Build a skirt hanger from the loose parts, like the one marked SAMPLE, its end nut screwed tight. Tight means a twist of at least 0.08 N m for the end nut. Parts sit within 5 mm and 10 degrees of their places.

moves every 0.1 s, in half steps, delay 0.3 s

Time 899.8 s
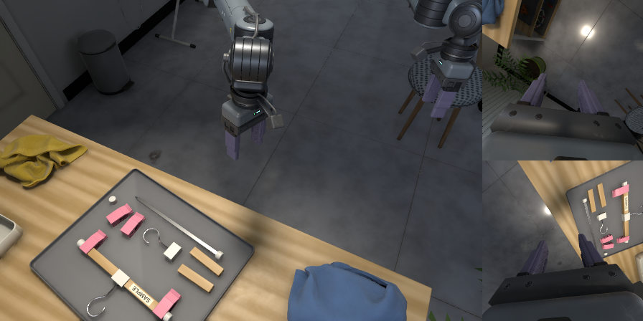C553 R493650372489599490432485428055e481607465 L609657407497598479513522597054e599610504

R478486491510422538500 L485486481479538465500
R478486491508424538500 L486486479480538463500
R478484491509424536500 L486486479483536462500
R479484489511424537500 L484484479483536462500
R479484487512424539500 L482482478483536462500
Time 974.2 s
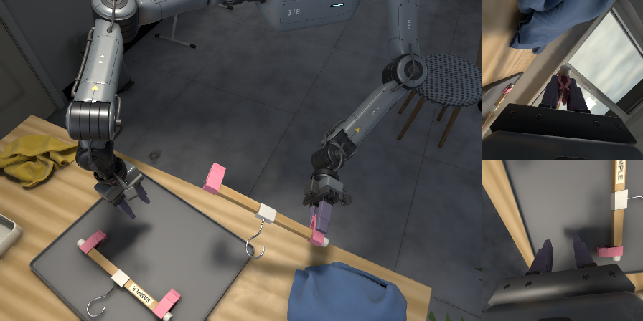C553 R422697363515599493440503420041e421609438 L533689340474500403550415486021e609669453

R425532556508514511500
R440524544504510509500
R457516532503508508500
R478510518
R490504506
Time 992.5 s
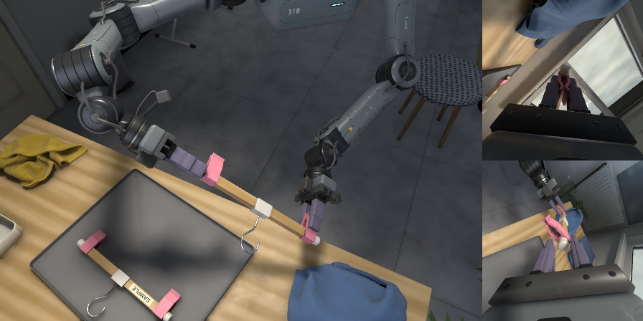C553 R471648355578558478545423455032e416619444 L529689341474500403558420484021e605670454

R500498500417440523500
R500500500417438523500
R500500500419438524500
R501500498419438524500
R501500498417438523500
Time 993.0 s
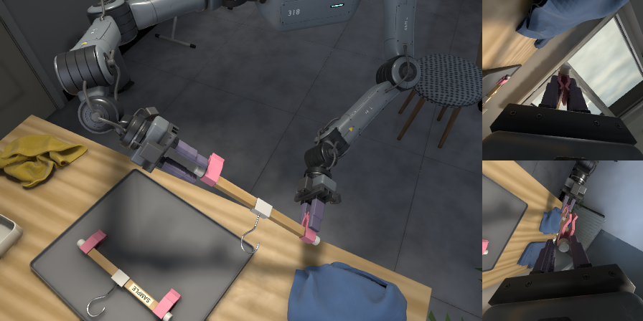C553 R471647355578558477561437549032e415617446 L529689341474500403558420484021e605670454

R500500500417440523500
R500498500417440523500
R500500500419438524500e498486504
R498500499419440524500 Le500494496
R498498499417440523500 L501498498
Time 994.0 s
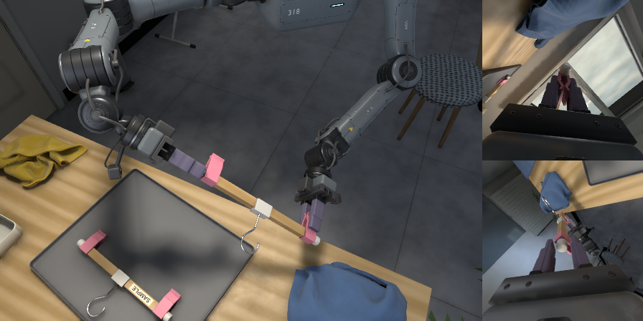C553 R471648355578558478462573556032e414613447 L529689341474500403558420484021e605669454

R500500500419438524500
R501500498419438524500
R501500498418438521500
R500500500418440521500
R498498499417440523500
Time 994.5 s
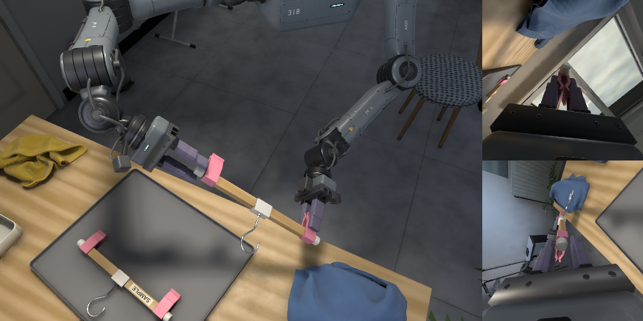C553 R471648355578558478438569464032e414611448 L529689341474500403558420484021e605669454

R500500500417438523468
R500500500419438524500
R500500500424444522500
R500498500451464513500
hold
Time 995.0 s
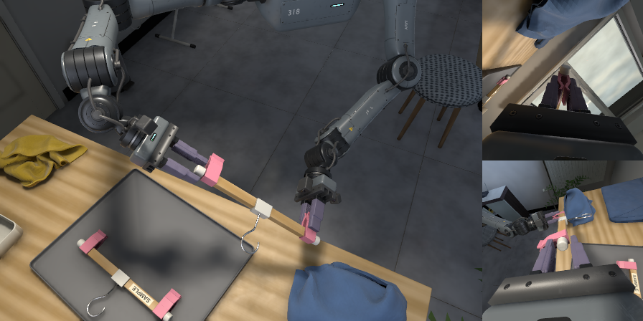C553 R471648355578558478471502404032e413610448 L529689341474500403558420484021e605669454

hold
R501500498
hold
hold
hold
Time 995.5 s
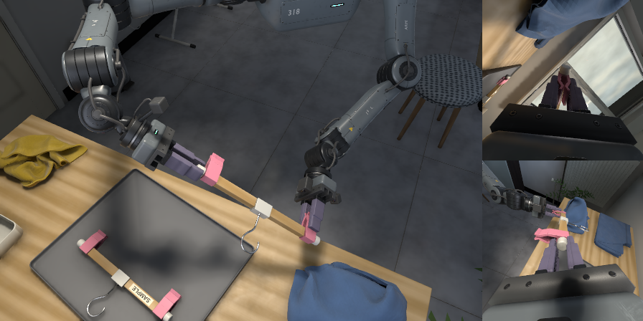C553 R471647355578558478500464407020e413610449 L529689341474500404558420484021e605669454

R500500500534526490500
R500500500568550480500
R500500500581560478500
R500500500581560478500
R500500500581560478500
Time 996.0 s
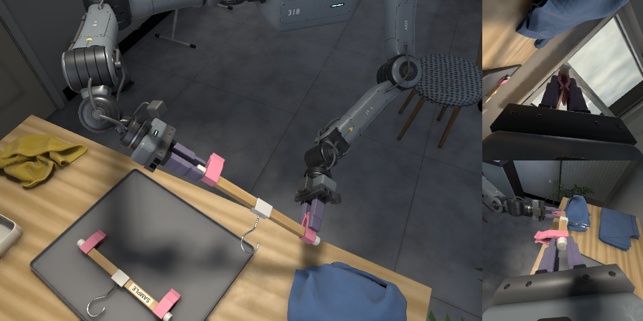C553 R471648355578558478486482403020e413610448 L530689341474500403558420484021e605669454

R499500497581562478500
R499500497581562478500
R498500499581562478500
R500500500581560478500
R500502500582560479500e501498498
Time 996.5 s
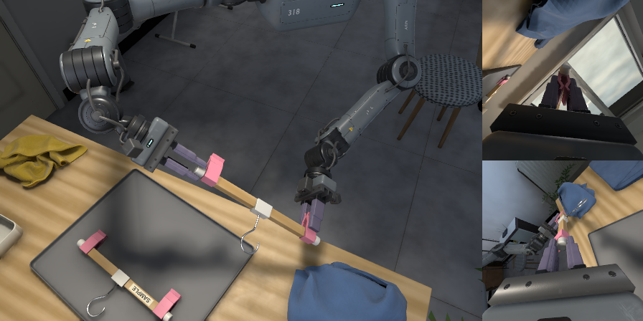C553 R472647355578558478442556441020e414612448 L529689341474500403558421484021e605669454

R501502498582560479500
R500500500582560479500
R500502500582562479500
R500502500582562479500
R500500500581560478500
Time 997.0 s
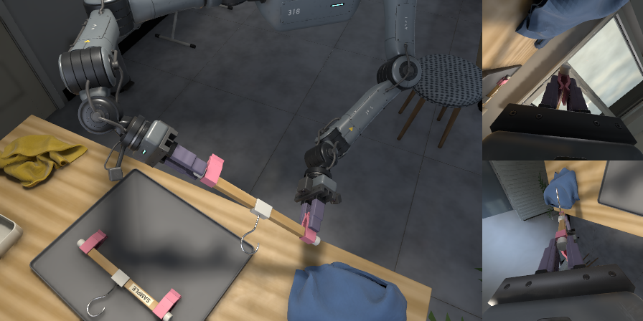C553 R472647355579558478450581532020e414613447 L530689341474501403558420484021e605669454

R500500500581560478500
R501500498582560479500
R501500498582560479500
R500500500581560478500
R498502499581560478500
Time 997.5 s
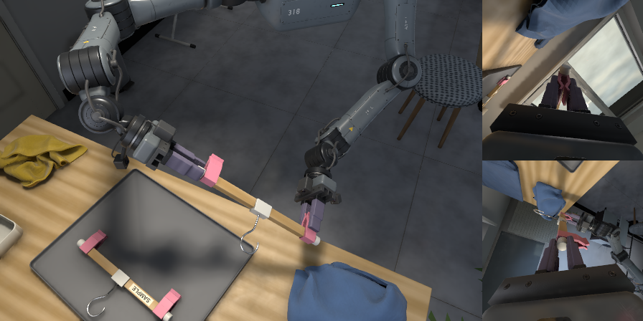C553 R472648355578558477503533594020e414615447 L529689341474500404558420484021e605669454

R498502499581560478500
R501500498581560478500e500498500
R501500498581562478500
R500500500581562478500
R500500500581560478500
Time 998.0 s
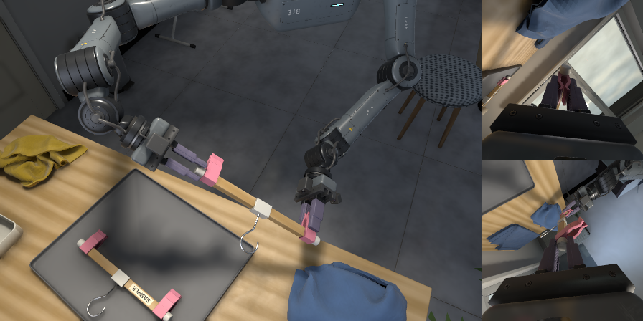C553 R472648355578558478553456572020e415617445 L529689341474500404558420484021e605669454

R500500500581560478500
R499500497582562479500
R498502499578558479512
R500502500554540487500
R500500500528522494500
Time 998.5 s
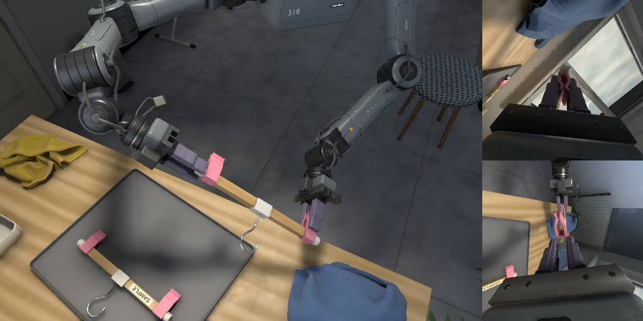C553 R472648355579558478556418486020e415618445 L529689341474500404558420484021e605669454

R500500500513508497500
hold
hold
hold
hold
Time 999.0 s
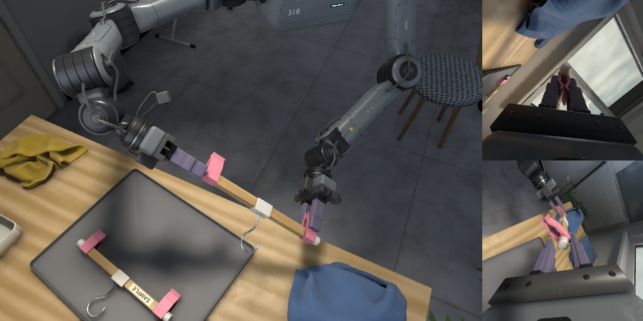C553 R472648355579558478539426445032e416619444 L530689341474500403559421484021e605669454

R501500498463476511500
R501500498429450521500
R498500499419440522500
R498500499419438524500
R500498500419438524500
R500498500417438523500
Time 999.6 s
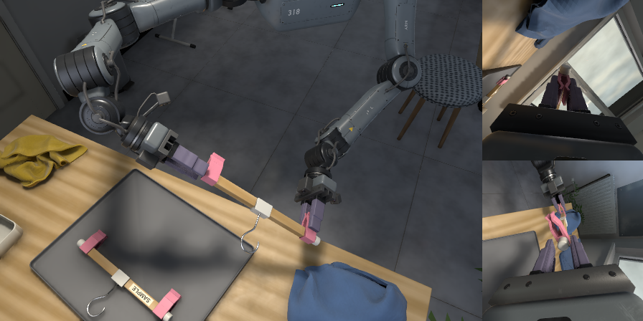C553 R472648355578558477553419474032e415619445 L530689341474500403558420484021e605669454

R500500500417440523500e493488510
R500500500419440524500
R500500500419438524500
R500500500417438523500
R500500500417440523500
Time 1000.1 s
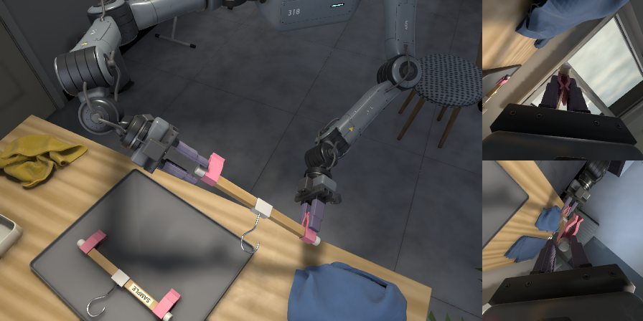C553 R472648355578558477556449565032e415617446 L530689341474500403558420484021e605669454

R500500500419440524500
R500500500419440524500
R501498498417438523500
R498500499417438523500
R500500500419440524500
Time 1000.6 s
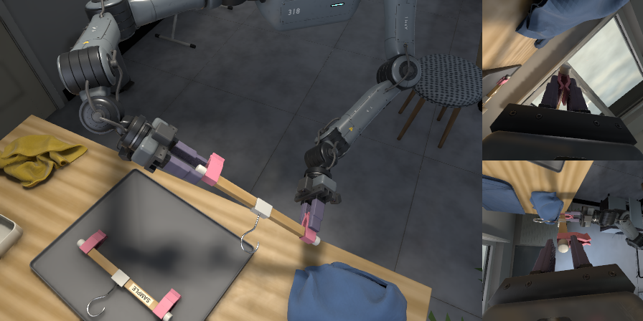C553 R472648355578558478508526596032e414615446 L529689341474500404558420484021e605669454

R500500500419440524500
R500500500419438524500
R500500500417438523500
R501500498417438523500e497488505
R500500500419440524500
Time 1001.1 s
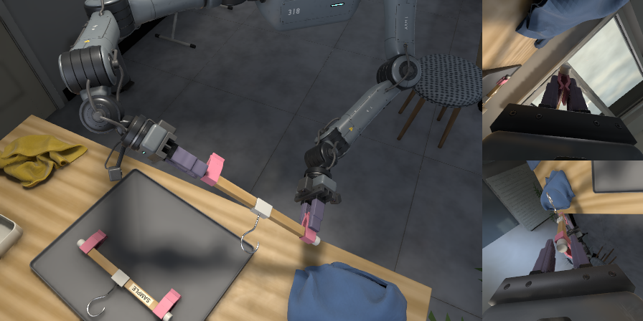C553 R472648355578558477453579539032e414614447 L529689341474500403558420484021e605669454

R498498499419440524500
R498500499418438521500
R501500498418438521500
R500500500419440524500
R500500500419440524468
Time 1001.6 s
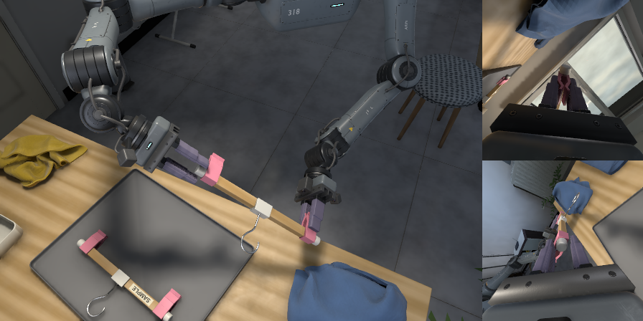C553 R472648355578559477440559447032e414612448 L529689341474500403558420484021e605669454

R500500500417438523500
R500500500422442521500
R500498500453464514500
hold
R501500498497498501500
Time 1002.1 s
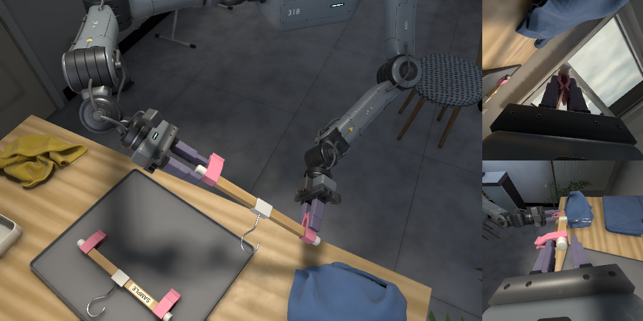C553 R472648355578558478483486403032e413610448 L530689341474500403558420484021e605669454

hold
R500500500
hold
hold
R500500500534526490500
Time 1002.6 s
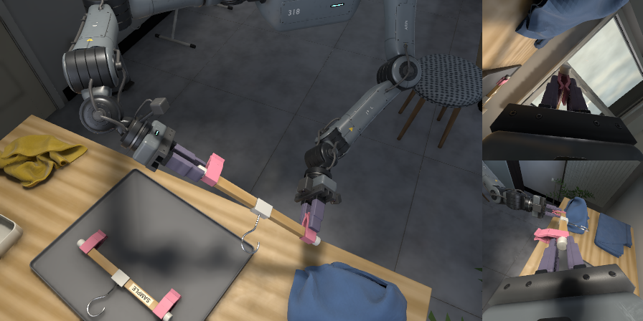C553 R472648355578558478500465406020e414610448 L530689341474500403558420484021e605669454

R500500500568552480500
R501500498581560478500
R499500497581560478500
R499500497581562478500e499500502
R498500499581562478500
R500500500581562478500
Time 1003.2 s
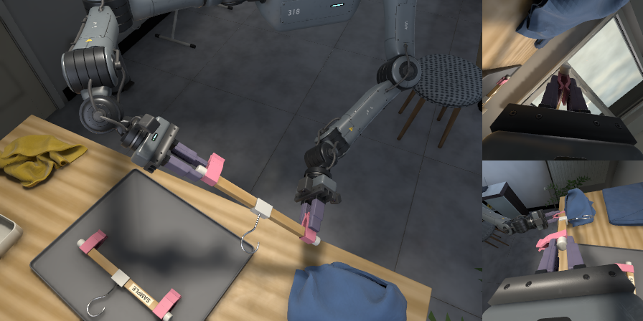C553 R472648355578558478464514408020e414611448 L530689341474500403559421484021e605669454

R501500498581562478500
R501500498581562478500
R498500499581560478500
R498502499581560478500
R500502500582562479500
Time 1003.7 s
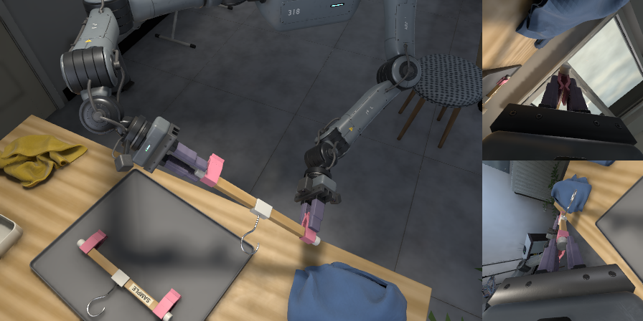C553 R472648355578558478438575476020e414612447 L529689341474500403558420484021e605669454

R500500500582562479500
R500500500582560479500
R500500500582560479500
R500502500581560478500
R500502500581560478500e502500501
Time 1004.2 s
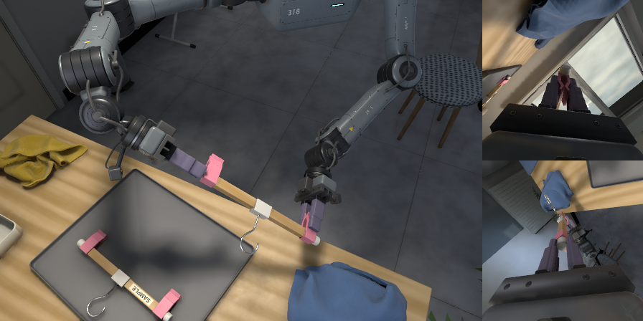C553 R472648355578558477468569565020e414614447 L529689341474501404558420484021e605669454

R500500500583560477500
R501500498581560476500
R501500498581560478500
R500500500581560478500
R500500500581562478500
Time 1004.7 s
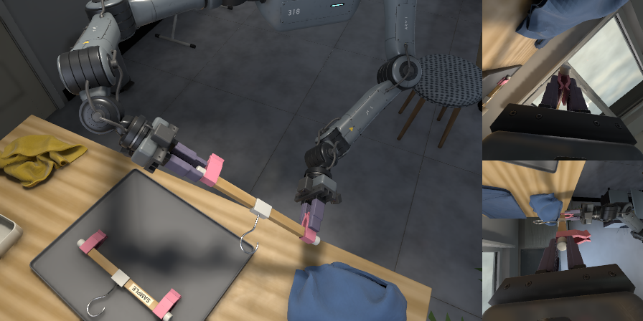C553 R472648355578558478527501596020e414615446 L530689341474500404558420484021e605669454

R501502498581562476500
R501502498581560478500
R501500498581560478500
R501500498582562479500
R500502500582562479500e498502499
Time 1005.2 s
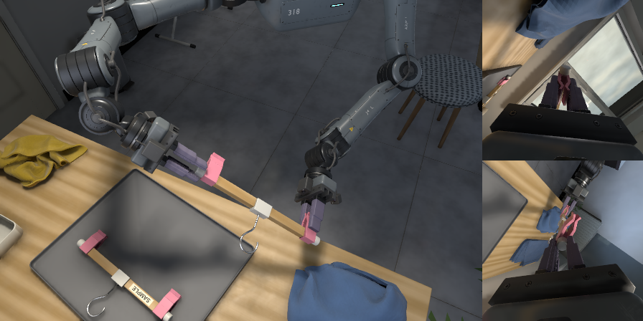C553 R472648355579558478561433541020e415618445 L530689341474500404558420484021e605669454

R500502500578558479512
R500502500555540485500
R501500498528520494500
R501500498512508499500
hold
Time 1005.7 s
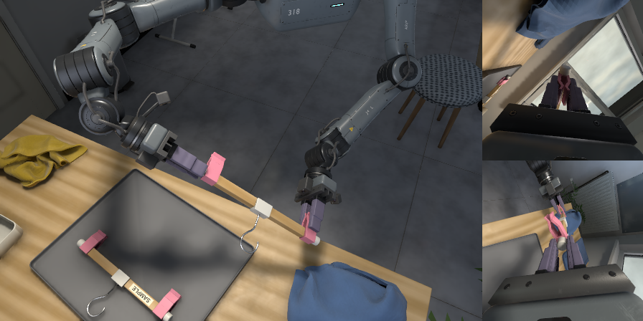C553 R472648355579558478543423453020e415619445 L530689341474500404558420484021e605669454

hold
hold
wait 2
R500500500464474509500
R500500500430450519500
R500500500419440522500
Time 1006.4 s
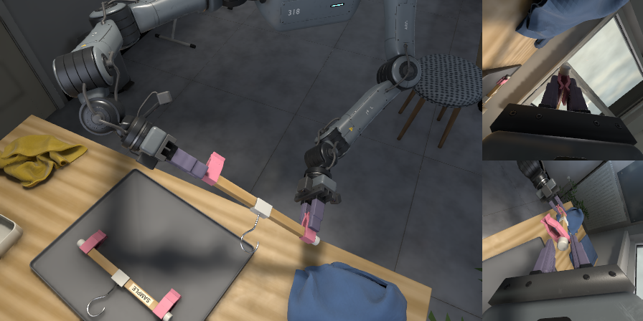C553 R472648355578559478539427445032e416619444 L529689341474500403558420484021e605669454

R498500499417438523500
R498500499417438523500
R500500500419440524500
R500500500419440524500
R500500500417438523500
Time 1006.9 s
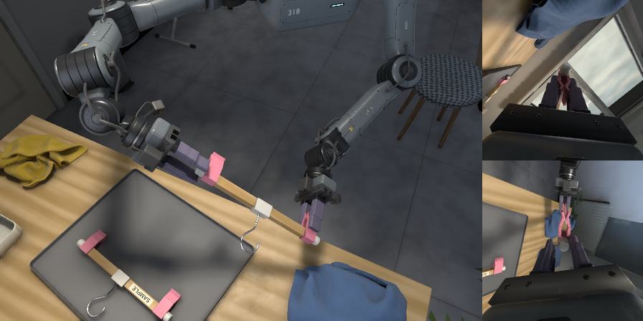C553 R472648355578558478562425522032e415618445 L530689341474500403558420484021e605669454

R501498498417438523500e496486504
R501500498417440523500
R500500500417440523500
R499500502419440524500
R500498500419438524500
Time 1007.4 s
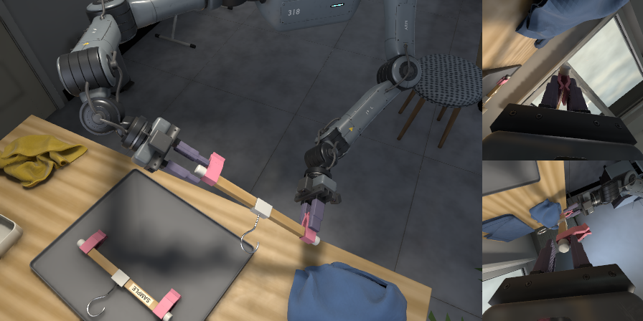C553 R472648354578558478537485592032e415616446 L530689341474500403558420484021e605669454

R498500499419438524500
R499500497417438523500
R500500500417440523500
R500500500417440523500
R500500500417438523500
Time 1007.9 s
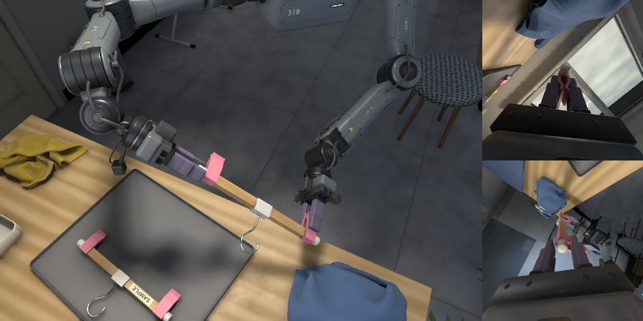C553 R472648355578558478478559578032e414614446 L530689341474500403558420484021e605669454

R501498498417438523500
R500500500419440524500
R500500500419440524500
R500500500417438523500e497486505
R500498500417438523500
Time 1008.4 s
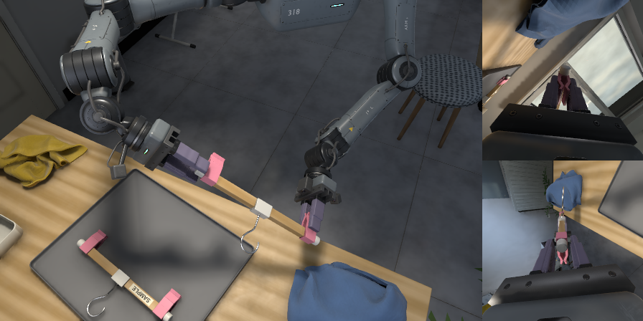C553 R472648354578558478439579492032e414613447 L530689341474500403558420484021e605669454

R498498499419440524500
R500502500419440524500
R501500498417438523481
R500500500417438523500
R500500500424442522500
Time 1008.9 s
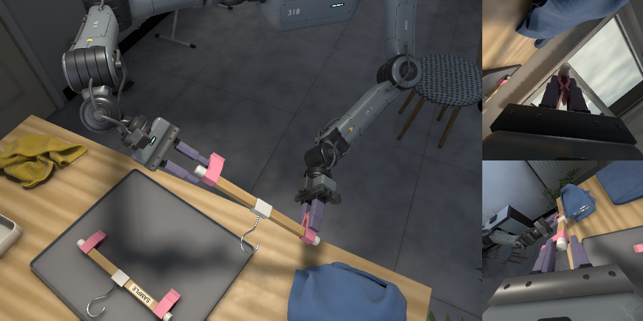C553 R472648355578558477456526414032e413611448 L529689341474500403558420484021e605669454

R500500500453464512500
hold
R500500500497498501500
hold
hold
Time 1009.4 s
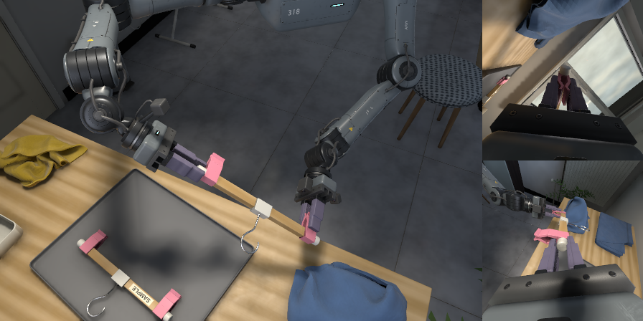C553 R472648355578558478499465406020e413610448 L529689341474500404558420484021e605669454

R500500500500500500490
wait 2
R500500500534526490500
R501500498570552481500
R501500498581560478500
R501500498581560478500
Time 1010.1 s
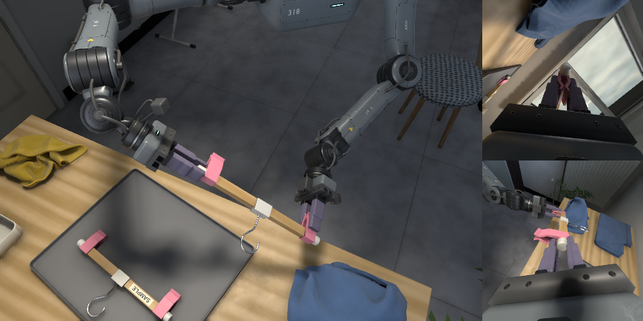C553 R472648355578558478497468405020e413610449 L529689341474500404558420484021e605669454

R498500499581560478500
R498500499581562478500
R498500499581562478500
R500502500581562478500
R501502498581560478500
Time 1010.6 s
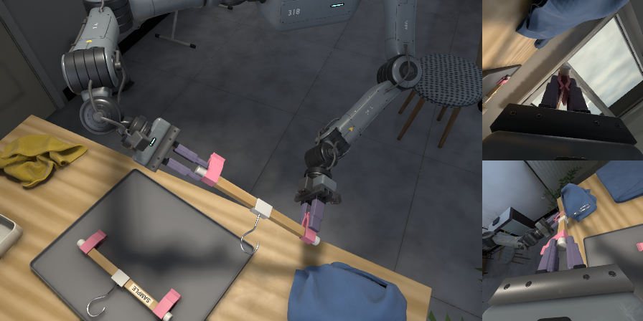C553 R472648355579558478448544427020e414611447 L530689341474500404558420484021e605669454

R501500498581560478500e500500500
R501500498582560479500
R500500500582560479500
R500502500582562479500
R500502500582560479500
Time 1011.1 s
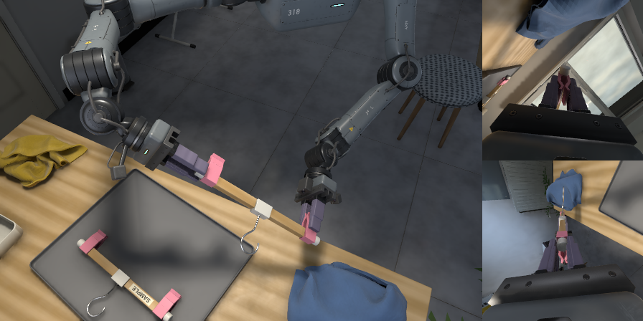C553 R472648355579558478444582513020e414613447 L530689341474500404558420484021e605669454

R500502500581560478500
R500500500582560479500
R500500500582560479500
R501500498582560479500
R500502500581560478500
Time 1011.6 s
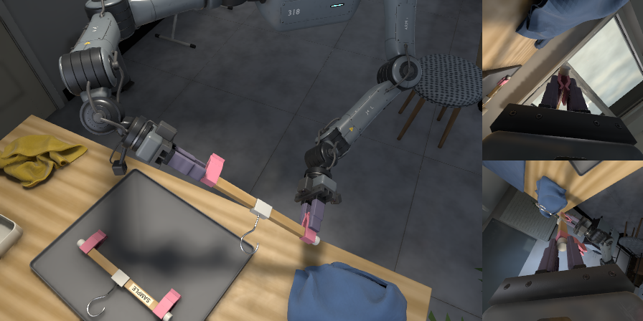C553 R472648355579558477491547588020e414615447 L530689341474500404558420484021e605669454

R500502500581560478500e500502500
R500500500581560478500
R501500498581560478500
R501502498581560478500
R501502498581562478500
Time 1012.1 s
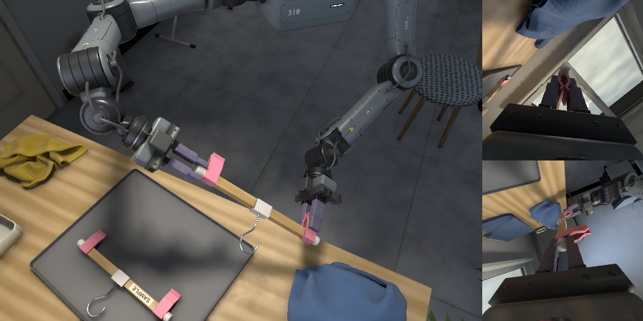C553 R472648355578558478546470584020e415616446 L530689341473500404558420484021e606669454

R501502498582562479500
R500500500583562477500
R500500500581560478500
R501502498576558478512e498502504
R501502498555542485500
